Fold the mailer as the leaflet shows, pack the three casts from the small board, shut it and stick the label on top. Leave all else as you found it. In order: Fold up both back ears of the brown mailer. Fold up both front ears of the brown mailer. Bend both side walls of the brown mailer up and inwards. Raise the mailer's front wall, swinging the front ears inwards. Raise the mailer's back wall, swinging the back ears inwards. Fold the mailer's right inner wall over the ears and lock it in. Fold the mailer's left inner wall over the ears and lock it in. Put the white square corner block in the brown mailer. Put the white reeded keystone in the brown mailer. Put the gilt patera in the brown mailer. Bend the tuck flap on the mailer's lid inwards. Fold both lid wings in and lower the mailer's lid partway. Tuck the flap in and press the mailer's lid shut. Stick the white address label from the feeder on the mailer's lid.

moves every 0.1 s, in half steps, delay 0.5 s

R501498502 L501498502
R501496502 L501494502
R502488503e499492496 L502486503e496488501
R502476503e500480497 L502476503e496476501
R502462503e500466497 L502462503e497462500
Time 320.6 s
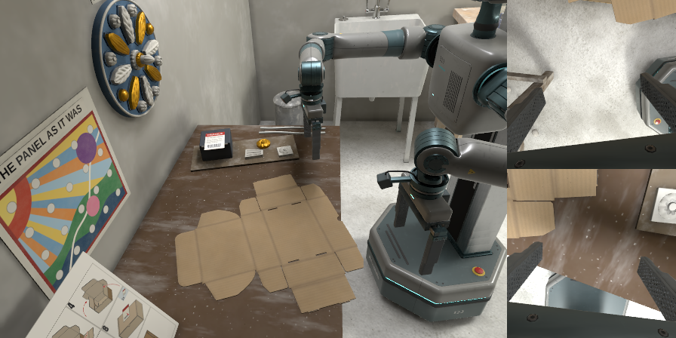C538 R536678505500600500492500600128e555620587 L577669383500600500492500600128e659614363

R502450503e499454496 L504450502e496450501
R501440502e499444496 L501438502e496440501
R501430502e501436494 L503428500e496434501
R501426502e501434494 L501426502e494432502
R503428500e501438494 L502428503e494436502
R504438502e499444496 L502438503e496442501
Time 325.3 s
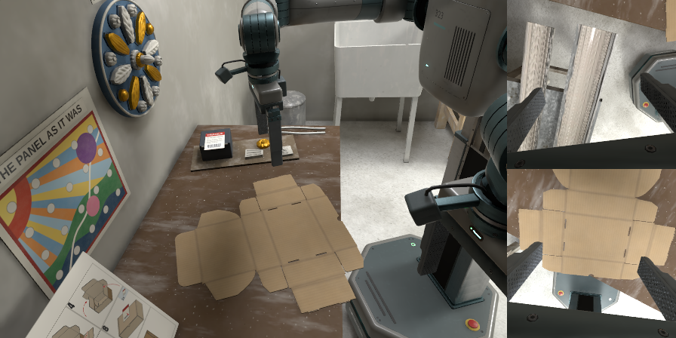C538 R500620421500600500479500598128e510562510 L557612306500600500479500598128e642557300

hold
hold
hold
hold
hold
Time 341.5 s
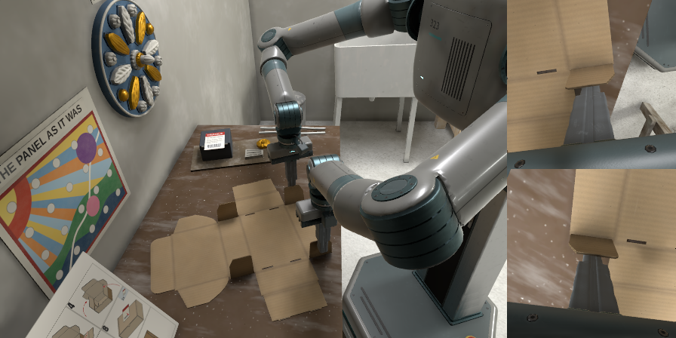C538 R516692467501600497403500478000e513603551 L530692406499600503597500523000e546587330

R505532487 L501532512
R504522495 L502524506
R503516498 L501516502
R503510498501500502500
R503502498503500500500 L501500502497500500500
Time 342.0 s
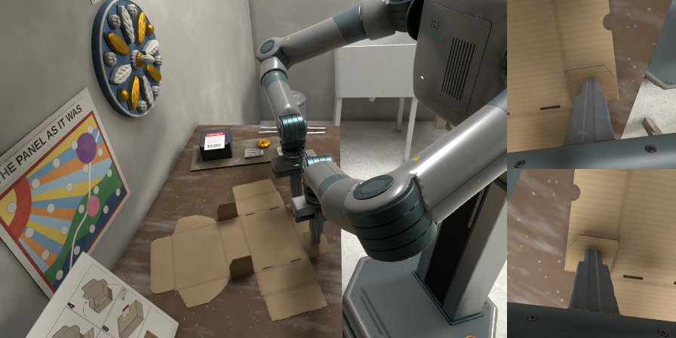C538 R518698456502600492403500478000e512609542 L527698417499600508597500523000e542594337

R502474496 L501474502
R504444495 L501442504
R503410493 L499410506e488440494
R504394495 L502394503e489426491
R498398497 L494398499
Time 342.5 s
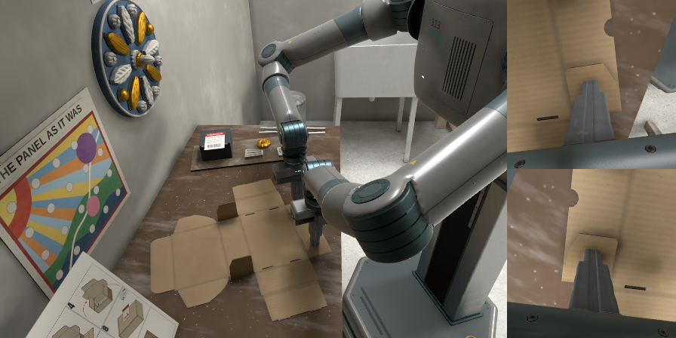C538 R519702454502600491403500478000e512612541 L527702419498600508597500523000e542597339

R478416501503500500500 L480416490
R438448513507500500500 L449450460493500497500
R399480528511500502500 L423480430490500497500
R382504552514500502500e494464512 L416504400488500497500
R386518574512500503500 L431518382488500497500
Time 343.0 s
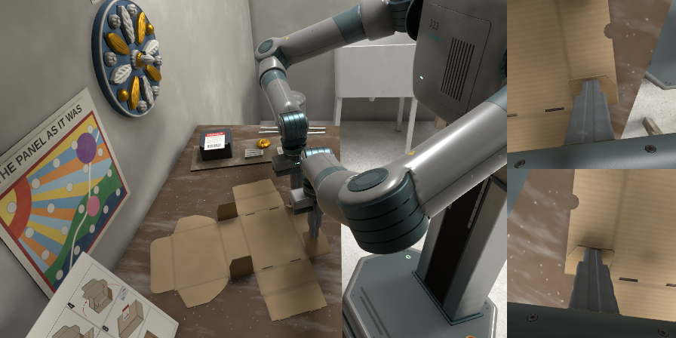C538 R519692453502600492403500478000e510607541 L527692420498600507597500523000e541589339

R406526602511500502500 L459526367489500498500e533496447
R425532622510500503500 L485532358490500500500e544498434
R437536636508500504500 L501536350493500500500e556504423
R443538641507500503500 L507538348493500500500e560504423
R443538641507500503500 L510540345492500499500
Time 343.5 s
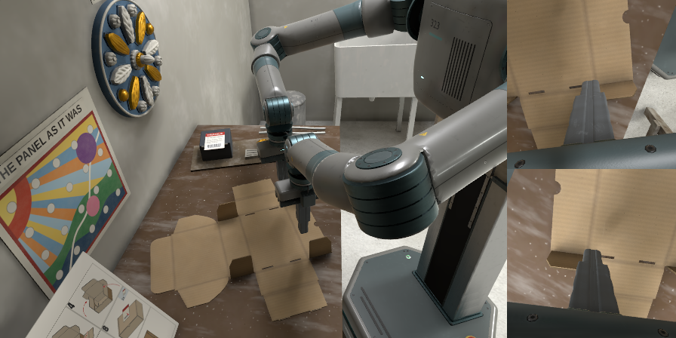C538 R509682455501600496403500478000e507598541 L518682413499600504597500523000e541580335

R446542637507500503500 L509544351
R456556615 L511558377494500499500
R470570585504500502500 L508568408
R484564550 L507562448
R493546525 L504548475
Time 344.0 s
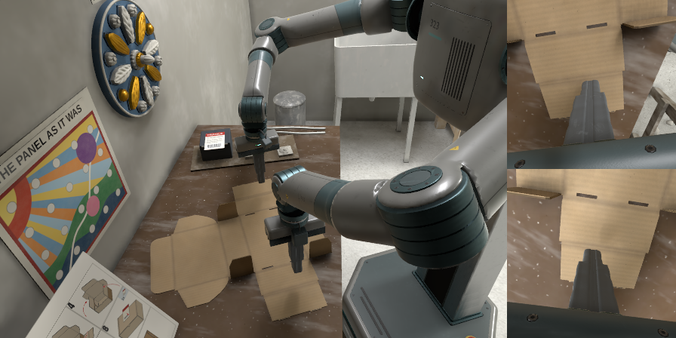C538 R490688479500600503403500477000e512595555 L512688383501600497597500523000e550579322

R497530507 L501530492
R501520502 L502522499
Le491504509
L503506500
R502500499
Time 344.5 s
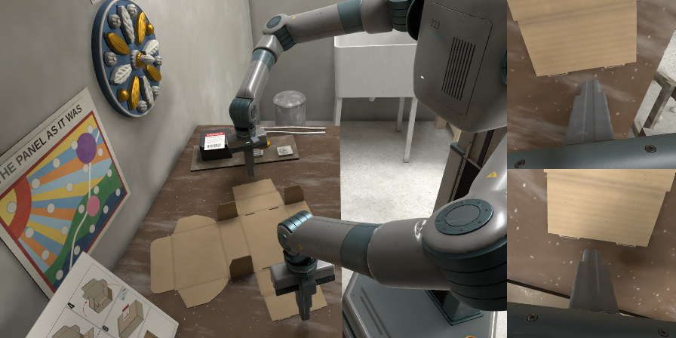C538 R481700500499600506403501478000e519597564 L513700361502600494597500523000e560584312

hold
hold
R502498482 L497502517
R504498468e483500473 L493502535497498500500
R505498459500498500500 L491502543
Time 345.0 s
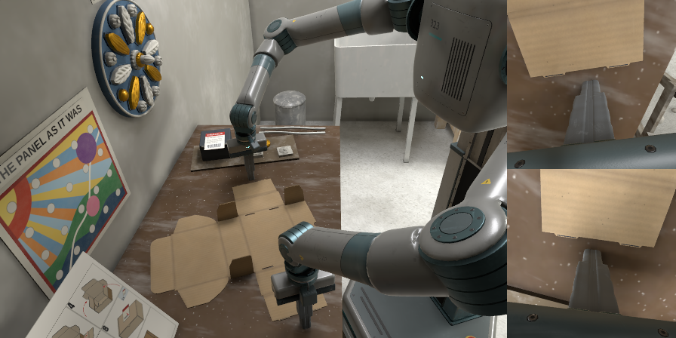C538 R481704501499600507403500478000e519599564 L513704360501600494597500523000e559587313

R507496465501498502500 L491500543
R505490479510498503500 L494494533490500497500
R506482484518500504500 L496486525479502495500
R505472479532500507500 L496474525467502492500
R507462475544498510500 L496464525456502490500
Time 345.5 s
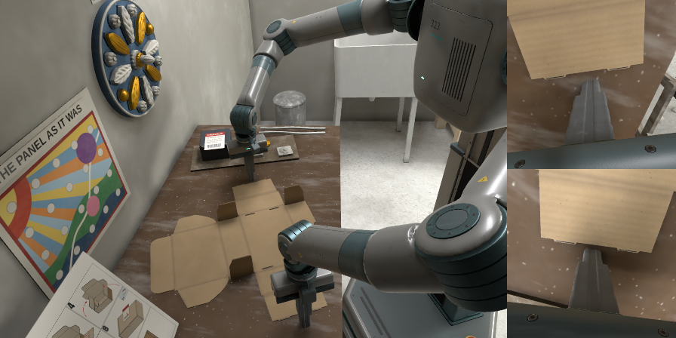C538 R481704498499600507403500478000e518600562 L513704361502600493597500523000e558587314

R508458470553498512500 L494458529450500489500
R508456467554498513500 L494456533447500488500
R510458463550498511500 L494458536449500490500e433512629
R509462461544498510500 L492462540454500491500e451526614
R509472461529498506500 L492472537469502495500e469528581
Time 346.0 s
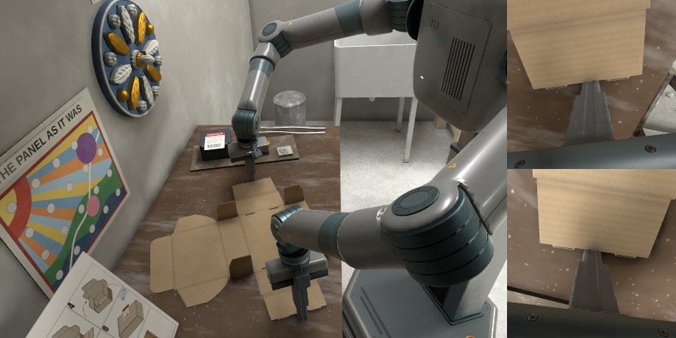C538 R481702497495598521403500478000e514599556 L512702364506597478597499523000e551586322

R508484470 L495484531
R504504485486500498500 L499504516515502504500
R500522500461500491500 L502524499539500509500
R498540514439500487500e535486628 L505538487561500513500
R497546520427498483500 L506544481573500517500
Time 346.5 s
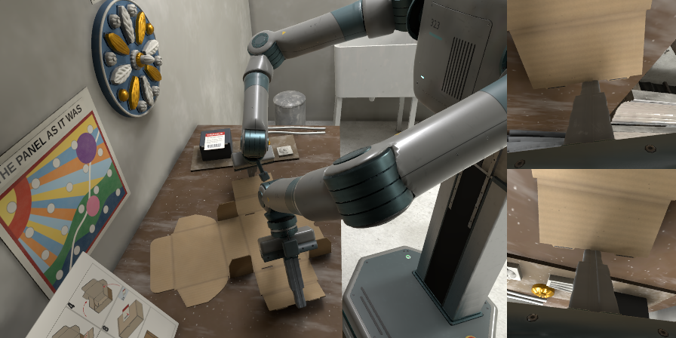C538 R482693495487581557403500477000e505599532 L512694366514580442597500524000e536586346

R498548521424498483500 L507546478576500517500
R497544520428498485500 L508546480572500518500
R499534508440500489500 L505536489560500516500
R500524497454502494500 L501526502545500512500
R504508485469502495500 L498508514530500508500e538508463
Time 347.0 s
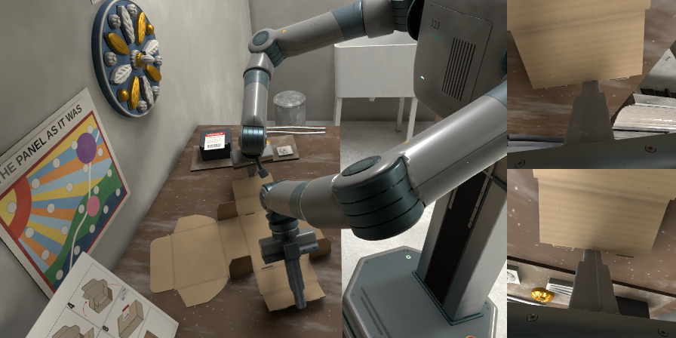C538 R481696496490588546403501478000e506599535 L512696365512588453597500523000e539587341

R504496482480500497500 L496496518518500504500
R504482482 L496482518
R507470478 L496468522
R509460474 L497460527
R510458469 L495456531
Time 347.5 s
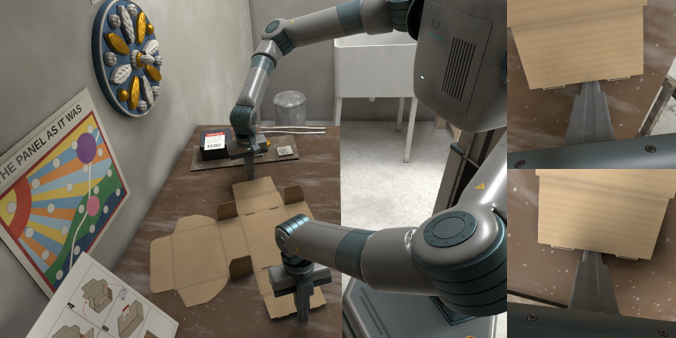C538 R481703497499600506403500477000e517599560 L513704363502600494597500523000e558590315

R510458463 L494460536
R511464457 L493464545
R514482448 L491482556
R516504440 L488504565
R515530442e478522452 L487530561
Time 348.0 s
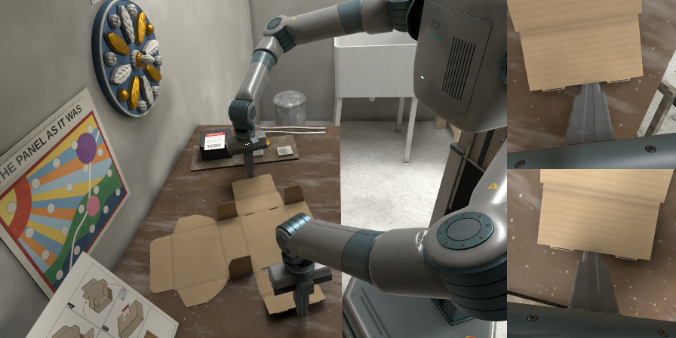C538 R481700496500600501403500477000e519598564 L512700365501600498597500523000e561588312

R514544451 L490544551
R512546465 L494548536
R510540476 L498542528
R508530480 L501540519
R507524478 L502544513e486526525
